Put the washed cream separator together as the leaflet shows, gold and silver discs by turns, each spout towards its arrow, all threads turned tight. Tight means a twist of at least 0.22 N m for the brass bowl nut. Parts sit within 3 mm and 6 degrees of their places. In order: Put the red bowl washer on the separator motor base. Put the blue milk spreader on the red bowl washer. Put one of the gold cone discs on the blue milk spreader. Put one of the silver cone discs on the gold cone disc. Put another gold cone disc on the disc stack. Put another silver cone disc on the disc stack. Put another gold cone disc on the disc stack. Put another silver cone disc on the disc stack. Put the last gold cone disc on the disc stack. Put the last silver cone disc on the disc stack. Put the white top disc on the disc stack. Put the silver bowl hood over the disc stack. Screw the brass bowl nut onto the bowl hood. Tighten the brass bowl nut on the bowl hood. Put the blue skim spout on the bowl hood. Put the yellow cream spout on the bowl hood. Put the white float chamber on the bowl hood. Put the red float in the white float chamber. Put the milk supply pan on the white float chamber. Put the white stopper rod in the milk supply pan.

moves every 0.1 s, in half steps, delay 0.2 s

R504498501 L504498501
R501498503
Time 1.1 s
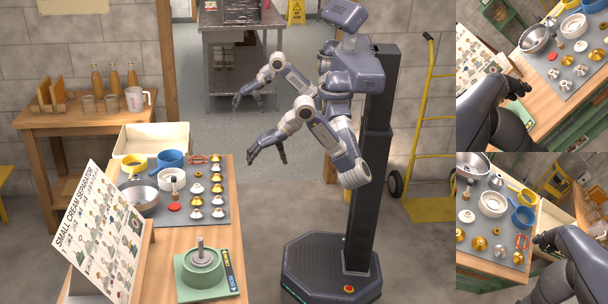C530 R517696685500600500401500517096t515488623i521606624m504606625r487607622l472604602e599697674 L529700586500600500599500483096t515512623i521394624m504394625r487393622l472396602e602708574

R499498504499500502500
R494494506 L501498503
R490492509497502503500e483504505
R483488511495502507500e478508509
R477486515495502509500e472508511
R474480518495504509500e465506513
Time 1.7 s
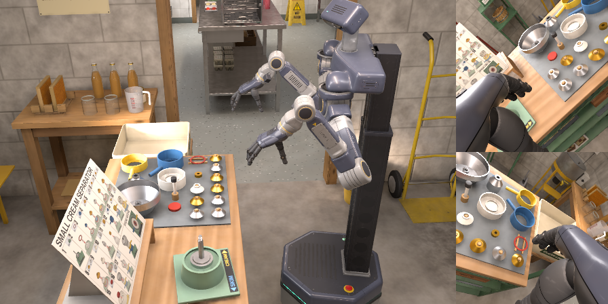C530 R515695685499600499402499517096t515488623i521606624m504606625r487607622l472604602e597697674 L529700586500600500599500483096t515512623i521394624m504394625r487393622l472396602e602708574

R471478521495504509500e458506517
R466476524494504511500e457506518
R462476529493504512500e452510525
R461474532493502514500e449514530
R459472536495502515500e445514535
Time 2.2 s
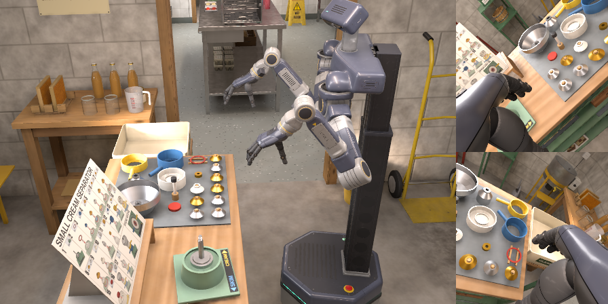C530 R507690690490599495403492521096t515488623i521606624m504606625r487607622l472604602e587699678 L529700586500600500599500483096t515512623i521394624m504394625r487393622l472396602e602708574

R458470540495502515500e443514541
R457470542496502516500e442514549
R458472546497502514500e444518554
R461476550497502514500e444516560
R462478552498500512500e446516567
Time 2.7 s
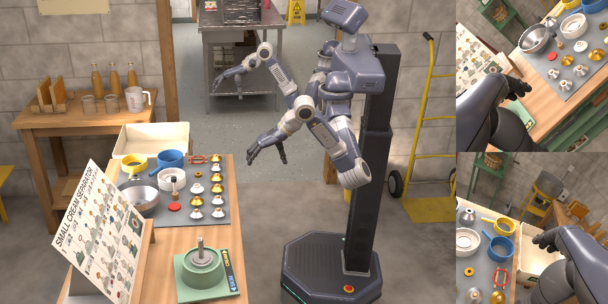C530 R494683699477597491405480523096t515488623i521606624m504606625r487607622l472604602e572702689 L529700586500600500599500483096t515512623i521394624m504394625r487393622l472396602e602708574

R465482555500500511500e449516575
R467488560500500511500e453518581
R469496561501498509500e460520587
R473502563502498505500e464518593
R478510566502498501500e471516596
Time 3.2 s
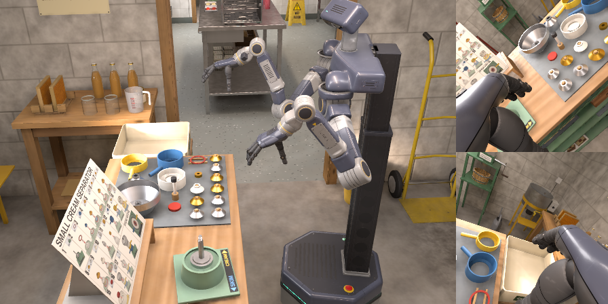C530 R483677714467594491408470524096t515488623i521606624m504606625r487607622l472604602e557706708 L529700586500600500599500483096t515512623i521394624m504394625r487393622l472396602e602708574

R484518569503496499500e481516599
R489526571501496496500e490516603
R495532573500498494500e498516604
R499532578501500492500e505512602
R505524585502502494500e512508602
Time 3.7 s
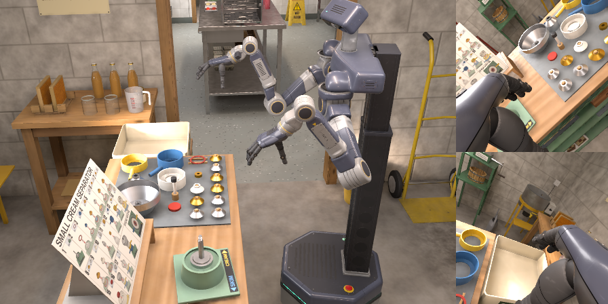C530 R476681731467594492407469521096t515488623i521606624m504606625r487607622l472604602e550711735 L529700586500600500599500483096t515512623i521394624m504394625r487393622l472396602e602708574

R512512590504506499500e518504602
R519502594508508503500e524500598
R523498594509510503500e531496596 L504498501
R528502591508510503500e539494593
R532508588506510500500e546496589
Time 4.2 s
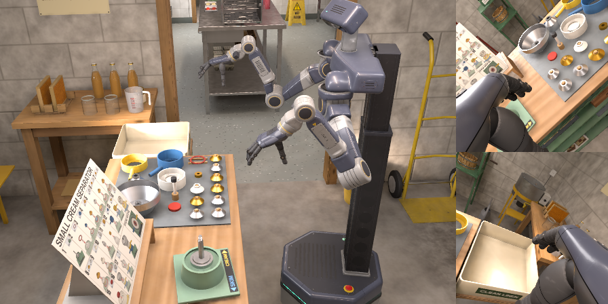C530 R478687754470595497407471523096t515488623i521606624m504606625r487607622l472604602e554713762 L529700586500600500599500483096t515512623i521394624m504394625r487393622l472396602e602708574

R535514585508510496500e553494583
R541520581506508494500e557494576
R545526574505508493500e562496569
R547532568503508492500e567496563
R549534565502508490500e569494557
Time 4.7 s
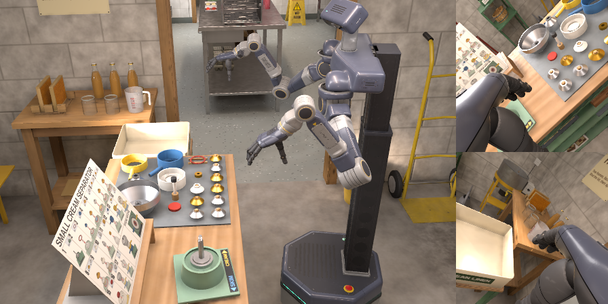C530 R488691780472596508409471529096t515488623i521606624m504606625r487607622l472604602e571711790 L529700586500600500599500483096t515512623i521394624m504394625r487393622l472396602e602708574

R553536560500508489500e568494548
R554538556500508489500e568494542
R554538550498508489500e568494535
R554538543496508488500e566492530
R554538539496508488500e562494523
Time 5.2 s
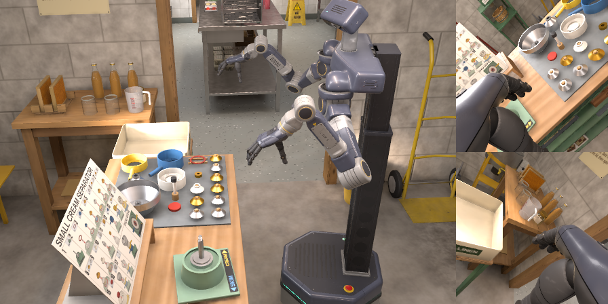C530 R502701797482598510409479536096t515488623i521606624m504606625r487607622l472604602e590710802 L529700586500600500599500483096t515512623i521394624m504394625r487393622l472396602e602708574

R553538534495508490500e560496517
R551536529493508489500e557496514
R547532523493508491500e549494511
R544528520495506492500e546494508
R541526517495506492500e540496506
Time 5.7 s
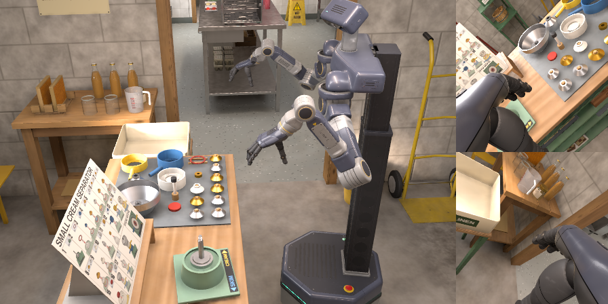C530 R515711805491599507410489543096t515488623i521606624m504606625r487607622l472604602e604709806 L529700586500600500599500483096t515512623i521394624m504394625r487393622l472396602e602708574

R536522513494504494500e535496502
R531520509496504494500e529496502
R525516507496504494500e523496502
R519512505e517498500
R514506503498502499500e511498500
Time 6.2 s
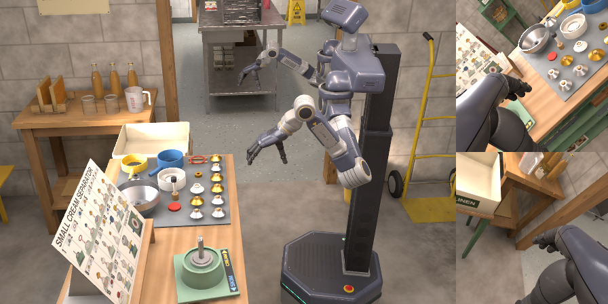C530 R526719809499600502413498548096t515488623i521606624m504606625r487607622l472604602e616708808 L529700586500600500599500483096t515512623i521394624m504394625r487393622l472396602e602708574

hold
R504500501
hold
hold
hold
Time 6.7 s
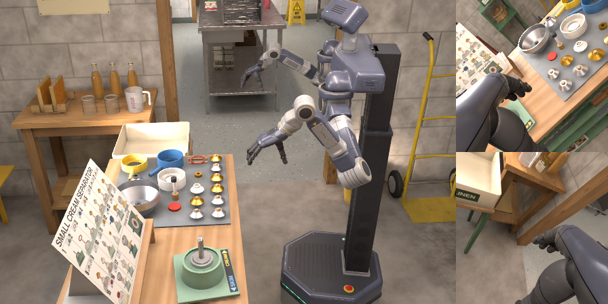C530 R528720810500600500413500549096t515488623i521606624m504606625r487607622l472604602e618708808 L529700586500600500599500483096t515512623i521394624m504394625r487393622l472396602e602708574

hold
R503498499
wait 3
L503502499
L503508499
L503518499499498496500
L504530499496498492500e514504503
L507542498496498492500e523506508
